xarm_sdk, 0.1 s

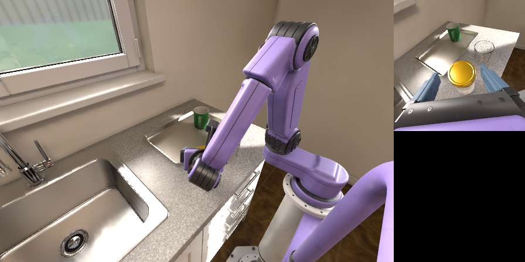R 292 184 1074, 56 -63 -54, -75 -66 -1, 94. Camera 40 477 1441, 56 -58 -60, -72 -69 0
arm.set_servo_cartesian([292.3, 184.5, 1073.9, -179.3, -57.0, -49.3])
arm.set_gripper_position(850)

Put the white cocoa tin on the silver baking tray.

arm.set_servo_cartesian([267.7, 210.2, 1042.9, -179.8, -62.6, -48.9])
